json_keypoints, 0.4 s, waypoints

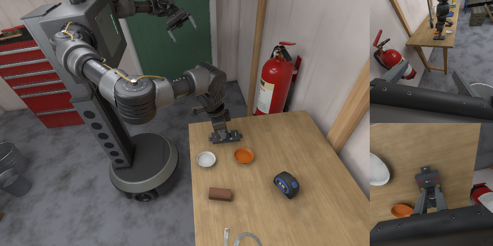R 569 -400 28, 18 0 -98, 0 100 0, 19. L 462 90 258, 35 -79 -51, -91 -16 -38, 110. Camera 485 -947 652, -8 71 -70, 99 -3 -14
{"right": {"points": [547.4, -400.2, 146.1, 568.9, -419.1, 28.0, 568.9, -380.1, 28.1]}, "left": {"points": [420.2, 184.7, 319.9, 402.3, 80.2, 233.9, 521.0, 100.4, 282.9]}}

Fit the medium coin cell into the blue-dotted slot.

{"right": {"points": [547.7, -399.2, 146.1, 568.1, -425.6, 28.0, 568.0, -373.6, 27.8]}, "left": {"points": [419.8, 184.7, 320.1, 402.0, 80.2, 234.1, 520.6, 100.5, 283.2]}}
